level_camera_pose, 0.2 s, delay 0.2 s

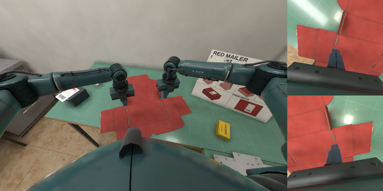R 126 465 404, 0 100 0, 97 0 26, 0. L -104 465 350, 0 100 1, 97 0 25, 0. Base. Head -5 49. Camera 551, 0 75 66, 100 0 0
R532616351500600500597500526000 L474616337500600501597500525000 B500500500 E500500

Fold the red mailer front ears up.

R549620335500600500597500526001 L467620315500600500597500525005
